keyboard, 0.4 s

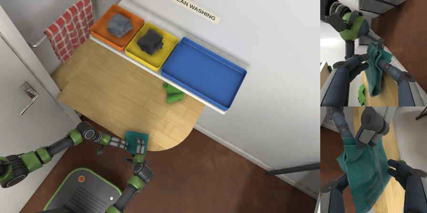R 14 1268 258, -5 45 89, 32 -84 44, 64, tips 0 -41 146, 12 40 147, -12 39 147. L -57 1255 246, 92 31 -23, -30 95 7, 20, tips 0 19 145, 12 -18 147, -12 -18 146. Base. Camera 1284, 11 93 36, 99 -11 0

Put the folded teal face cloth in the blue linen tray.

L> a8 f1 w5 z12 thumb 0 4 0 index 0 -4 0 middle 0 -4 0
